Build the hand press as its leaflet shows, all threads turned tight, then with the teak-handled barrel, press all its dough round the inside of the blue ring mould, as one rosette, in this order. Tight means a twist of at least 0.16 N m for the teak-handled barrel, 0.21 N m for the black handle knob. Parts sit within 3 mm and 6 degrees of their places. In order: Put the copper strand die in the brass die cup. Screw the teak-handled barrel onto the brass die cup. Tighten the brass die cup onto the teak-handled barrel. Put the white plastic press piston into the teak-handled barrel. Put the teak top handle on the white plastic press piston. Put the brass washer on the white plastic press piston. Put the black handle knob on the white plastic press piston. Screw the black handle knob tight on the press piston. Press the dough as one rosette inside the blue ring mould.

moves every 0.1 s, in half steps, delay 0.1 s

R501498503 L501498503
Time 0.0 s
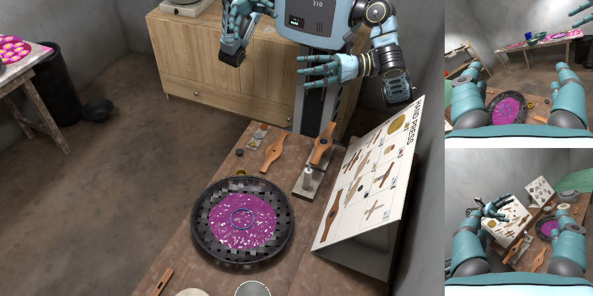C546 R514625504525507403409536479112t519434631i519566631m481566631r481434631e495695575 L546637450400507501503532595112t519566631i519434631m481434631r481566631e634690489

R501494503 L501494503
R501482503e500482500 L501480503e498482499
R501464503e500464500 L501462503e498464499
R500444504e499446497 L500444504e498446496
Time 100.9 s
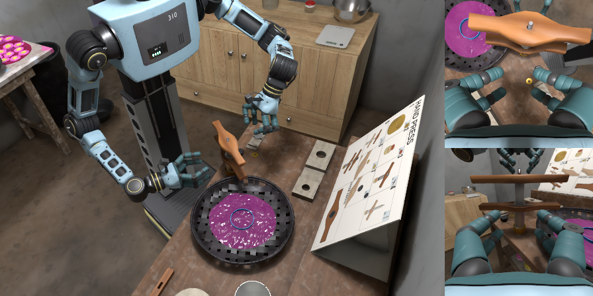C546 R467715438592500540540500408056t519464631i519536631m481536631r481464631e367688467 L512697456461591487470501596036t519526610i519474611m481474610r481527611e534663539

L506572525504612463500t500494497i500508497m500508497r500491496
L504576521498612461500t500499500i500501499m500501499r500499499
L502580520492612463500
L501588517487610464500
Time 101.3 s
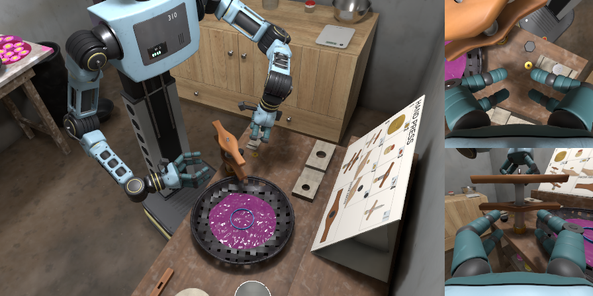C546 R467715438592500540540500408056t519464631i519536631m481536631r481464631e367688467 L514710460479598506531501595031t519523609i519477609m481477609r481523609e533661533

L500592516482606468500
L497588512481592474500t500501500
L498576511484574481500
L499550506488548488500
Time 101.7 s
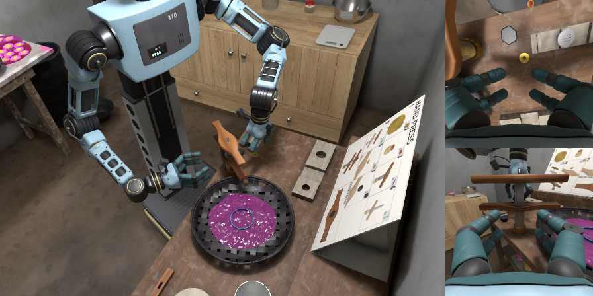C546 R467715438592500540540500408056t519464631i519536631m481536631r481464631e367688467 L514722462495600503572501570033t519524610i519475610m481476609r481525609e533663535

L498526503
hold
hold
hold
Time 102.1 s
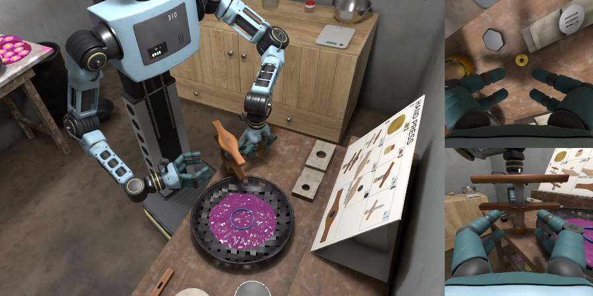C546 R467715438592500540540500408056t519464631i519536631m481536631r481464631e367688467 L514727462500600500582500557033t519525609i519475610m481476609r481525609e533664536

hold
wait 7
L504516505e501498498
L506532506
L507540507
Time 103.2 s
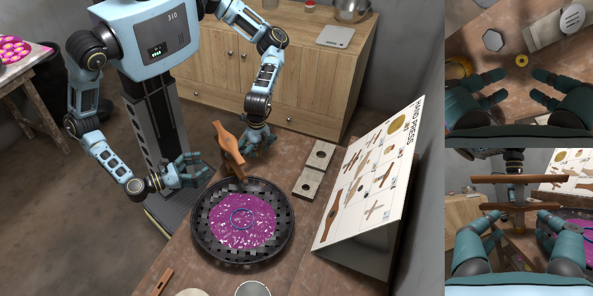C546 R467715438592500540540500408056t519464631i519536631m481536631r481464631e367688467 L514729462499600500582500557034t519525609i519475610m481476609r481525609e533664536

L504536505
L502530504
L501526503
L501526503
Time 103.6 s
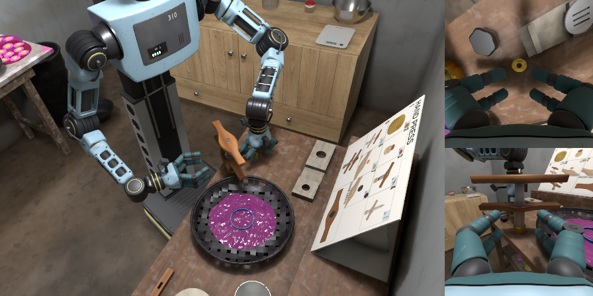C546 R467715438592500540540500408056t519464631i519536631m481536631r481464631e367688467 L515734463499600500582500557034t519525609i519475610m481476609r481525609e532665536

L499522502
L499516502
hold
hold
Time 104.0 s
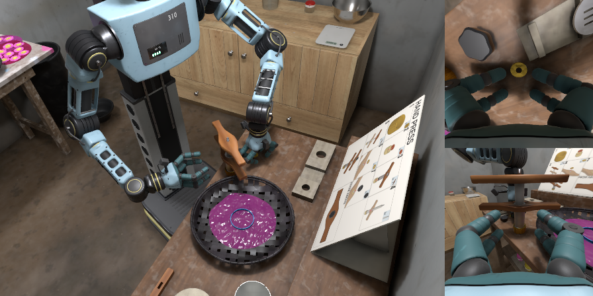C546 R467715438592500540540500408056t519464631i519536631m481536631r481464631e367688467 L515738463499600500582500557034t519525609i519475610m481476609r481525609e531666536

hold
Lt500495500i500505500m500505500r500495500
hold
Lt500495500i500505500m500505500r500495500
Lt500495500i500505500m500505500r500495500
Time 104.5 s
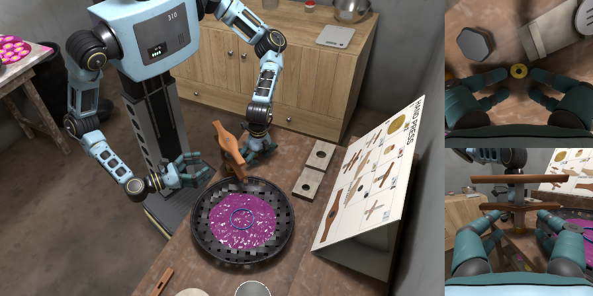C546 R467715438592500540540500408056t519464631i519536631m481536631r481464631e367688467 L515738463500600500582500557025t519520609i519480609m481480609r481520609e531666536

Lt500495500i500505500m500505500r500495500
Lt500495500i500505500m500505500r500495500
Lt500495500i500505500m500505500r500495500
Lt500495500i500505500m500505500r500495500
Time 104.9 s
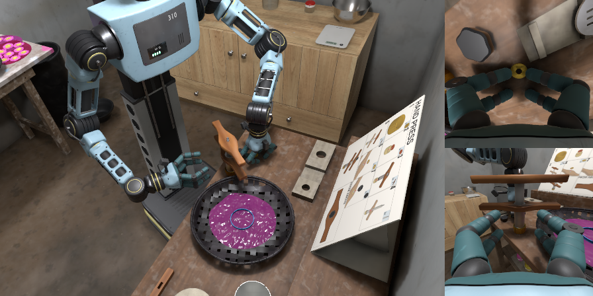C546 R467715438592500540540500408056t519464631i519536631m481536631r481464631e367688467 L515738463500600500582500557013t519514609i519485609m481485609r481515609e531666536

Lt500495500i500505500m500505500r500495500
Lt500500499i500501499m500505500r500495500
Lt500500499m500505500r500495500
Lm500505500r500495500
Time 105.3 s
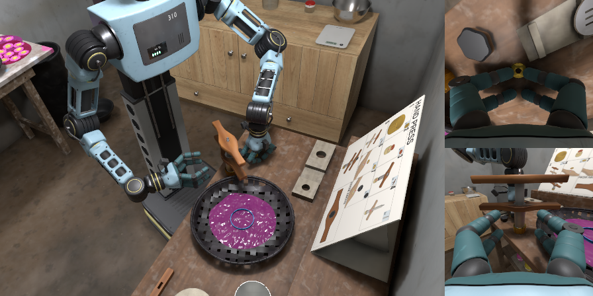C546 R467715438592500540540500408056t519464631i519536631m481536631r481464631e367688467 L515738463499600500582500557012t519513610i519486610m481490609r481510609e531666536

Lm500505500r500495500
Lt500498499i500503499m500501499r500499499
Lt500497498i500505497m500502497r500498497
hold
Lt500496498i500506497m500503497r500497497
hold
Lr500498499
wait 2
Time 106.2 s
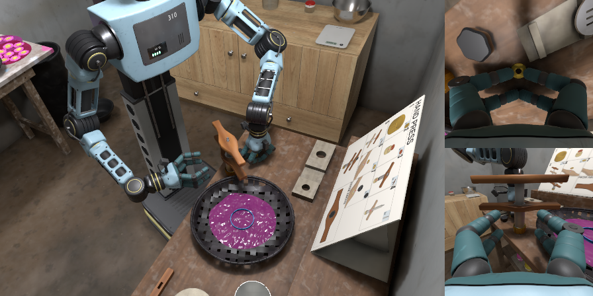C546 R467715438592500540540500408056t519464631i519536631m481536631r481464631e367688467 L515738463499600500582500557012t519513609i519486610m481494608r481507608e531666536

L499492502
L499484502
L500478500
L500476500
L499474502
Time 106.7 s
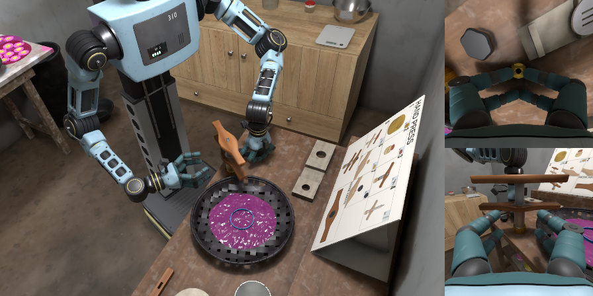C546 R467715438592500540540500408056t519464631i519536631m481536631r481464631e367688467 L515736463499600500582500557011t519513609i519486610m481494608r481507608e531665536

L499474502
L499474502501500498500
L499476502
L499482502
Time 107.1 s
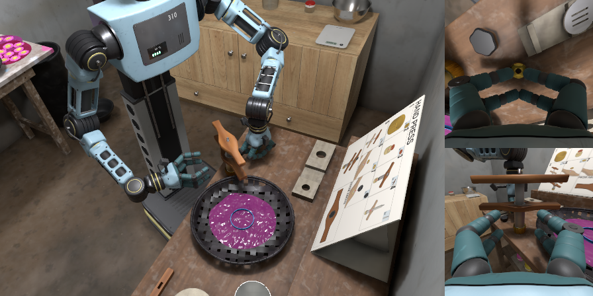C546 R467715438592500540540500408056t519464631i519536631m481536631r481464631e367688467 L515732463500600500582500557011t519513609i519486610m481494608r481507608e532664536

hold
hold
hold
hold
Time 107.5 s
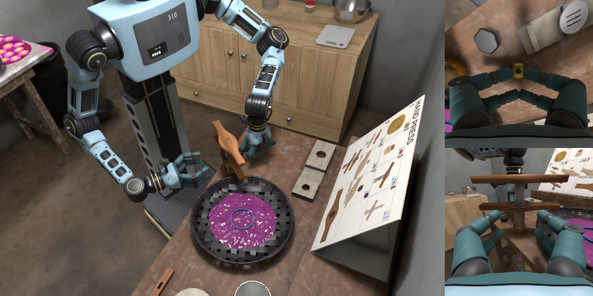C546 R467715438592500540540500408056t519464631i519536631m481536631r481464631e367688467 L515730463500600500582500557011t519513609i519486610m481494608r481507608e533664536

L499476502
L500450500
L502418497
L502394489
L496380484
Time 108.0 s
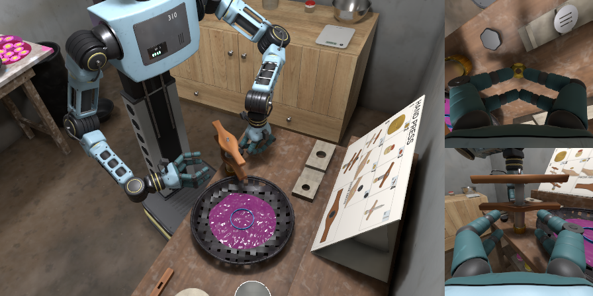C546 R467715438592500540540500408056t519464631i519536631m481536631r481464631e367688467 L515722462500600500582500558011t519513609i519486610m481494608r481507608e535661536

L491374476
L480376467
L467380461
L450390451e488452427
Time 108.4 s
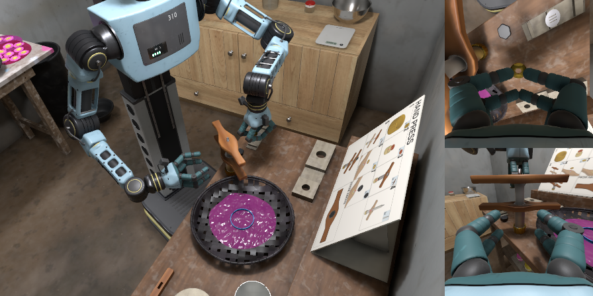C546 R467715438592500540540500408056t519464631i519536631m481536631r481464631e367688467 L514702458500600500582500558011t519513609i519486610m481494608r481507608e536655530

L434406443e482442419
L416436437e469450413
L408468437e455468416
L421508449
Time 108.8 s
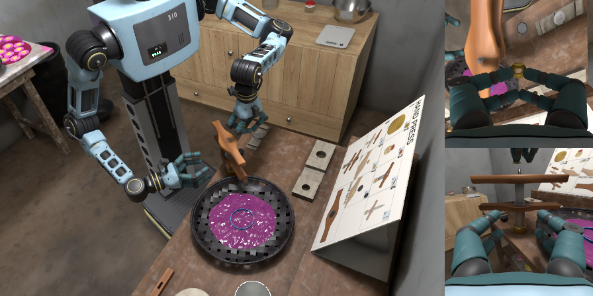C546 R467715438592500540540500408056t519464631i519536631m481536631r481464631e367688467 L503689449500600501582499558011t519513609i519486610m481494608r481507608e531647516

L441534466
L467536482
hold
hold
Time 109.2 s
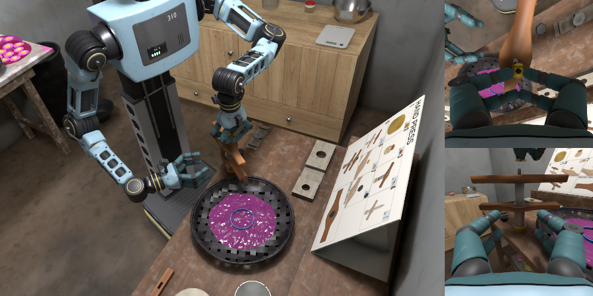C546 R467715437592500540540500408056t519464631i519536631m481536631r481464631e367688467 L494693443500600501582499558011t519513609i519486610m481494608r481507608e526648511

hold
hold
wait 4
L501500505
hold
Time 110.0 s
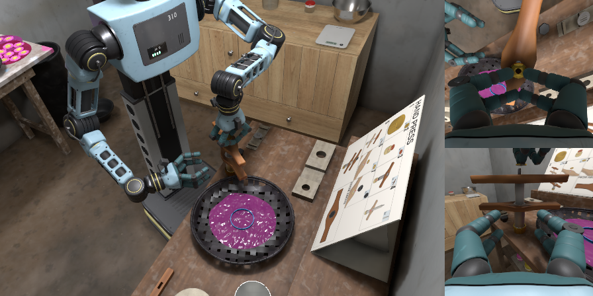C546 R467715438592500540540500408056t519464631i519536631m481536631r481464631e367688467 L494693443500600500582500557011t519513609i519486610m481494608r481507608e526648511

hold
L501498503
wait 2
L498502503
L496506507
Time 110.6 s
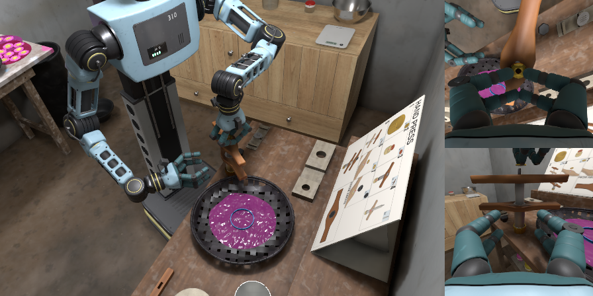C546 R467715438592500540540500408056t519464631i519536631m481536631r481464631e367688467 L494694443500600500582500558011t519513609i519486610m481494608r481507608e526648511

L496506507
L497504505
hold
hold
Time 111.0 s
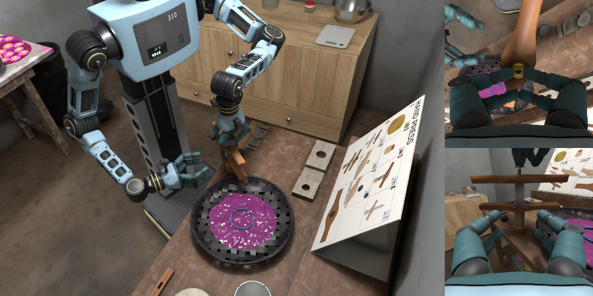C546 R467715438592500540540500408056t519464631i519536631m481536631r481464631e367688467 L493694443500600500582500558011t519513609i519486610m481494608r481507608e526649512

hold
L498502503
L498504503
L498508503
L500508504
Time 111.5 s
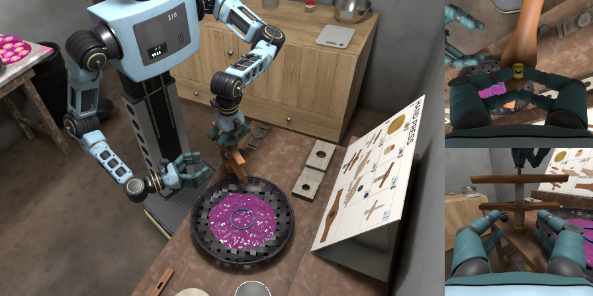C546 R467715438592500540540500408056t519464631i519536631m481536631r481464631e367688467 L493695444500600500582500558011t519513609i519486610m481494608r481507608e526649512

hold
L501504503
Lt500497499i500507496
hold
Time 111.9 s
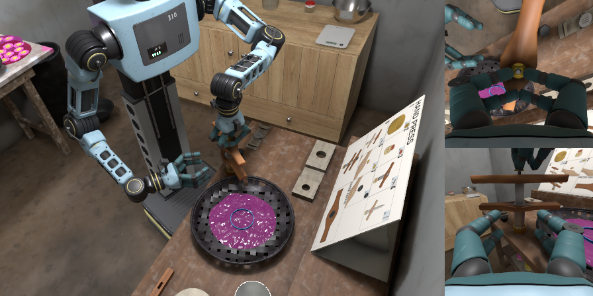C546 R467715438592500540540500408056t519464631i519536631m481536631r481464631e367688467 L493696444500600500582499558011t519513609i519486610m481494608r481507608e526650512

hold
L498498503500502500500t500497498i500505497m500502499
L498498503500504500500t500499499i500501499m500501500r500499500
L501498503500502500500t500501500i500498500m500499500r500501500
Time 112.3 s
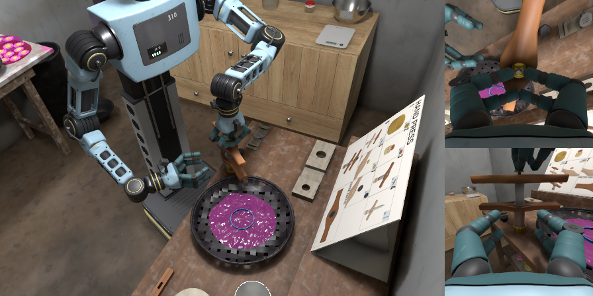C546 R467715438592500540540500408056t519464631i519536631m481536631r481464631e367688467 L493696444500600501582499557011t519514610i519486610m481494608r481507608e526650512

Lt500503500i500496500m500497500r500503500
L501500503499498502500t500506500i500494500m500495500r500505500
Lt500511500i500489501m500484501r500516501
Lt500509499i500492500m500485501r500515501
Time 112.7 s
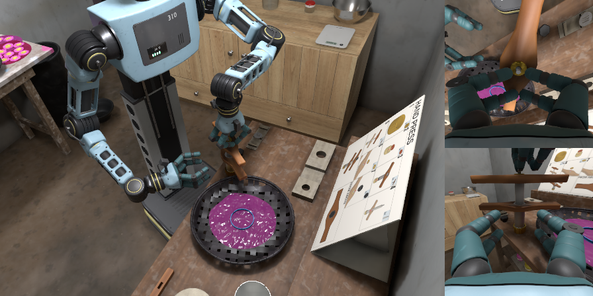C546 R467715438592500540540500408056t519464631i519536631m481536631r481464631e367688467 L493696444500600500582500557023t519520610i519480610m481488609r481513609e526650512

Lt500505499
Li500498499m500494500r500506500
hold
hold
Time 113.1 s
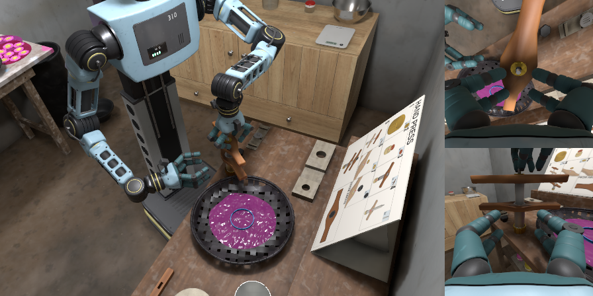C546 R467715438592500540540500408056t519464631i519536631m481536631r481464631e367688467 L493696444499600500582500557033t519525609i519475610m481476609r481524609e526650512

L501476503
L501456503
L499440502
L499440502e508464491
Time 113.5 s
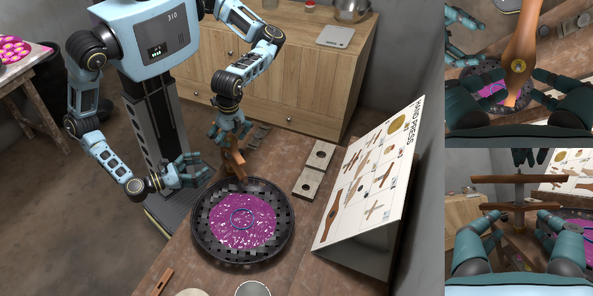C546 R467715438592500540540500408056t519464631i519536631m481536631r481464631e367688467 L493691444500600500582500557034t519525609i519475609m481476609r481525609e527648512

L499456502
L501474503
hold
hold
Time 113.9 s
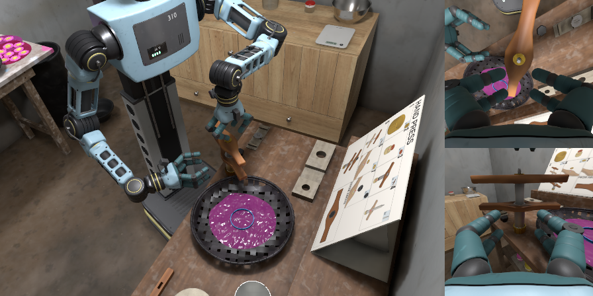C546 R467715437592500540540500408056t519464631i519536631m481536631r481464631e367688467 L493686444500600500582500557034t519525609i519475609m481476609r481525609e528644511

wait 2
Lt500502503i500499503m500498503r500502503
Lt500511512i500490512m500489512r500510512
Lt500524519i500475520m500474520r500525520
Lt500532518i500465518m500465518r500535518
